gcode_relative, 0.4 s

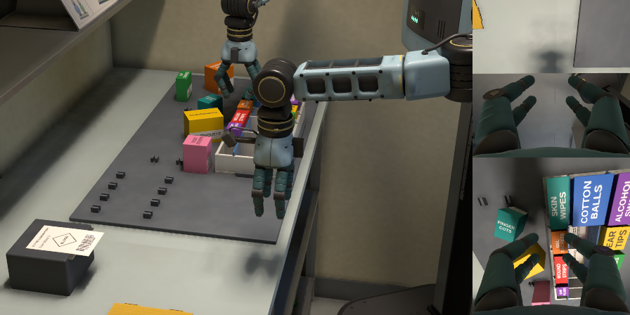R 435 -305 112, 0 0 -100, -83 56 0, 37, tips 19 -26 131, 19 27 131, -19 26 131, -19 -27 131. L 559 259 135, 0 0 -100, -51 -86 0, 49, tips 19 32 131, 19 -32 131, -19 -32 131, -19 32 131. Base. Camera 992 1365 810, -28 -85 -45, -95 31 0

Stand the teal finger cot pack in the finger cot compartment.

T1 G91 G1 X38.9 Y-47.9 Z-0.6 A0.1 B-0.2 C-17.5 S37.5
T2 G91 G1 X0.3 Y-0.1 Z-0.2 A0.0 B0.0 C0.0 S48.5
